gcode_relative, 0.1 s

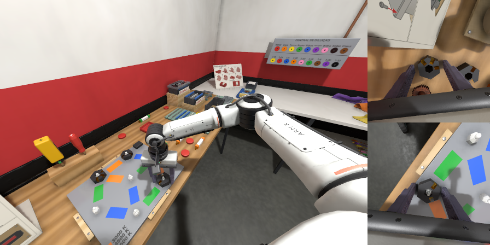R 465 -90 29, 1 0 -100, 48 88 0, 68. L 236 734 21, 0 0 -100, -53 -85 0, 74. Base. Head -26 34. Camera 150 -38 545, 74 -36 -56, -43 -90 0

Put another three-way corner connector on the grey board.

T2 G91 G1 X0.1 Y-0.1 Z-1.0
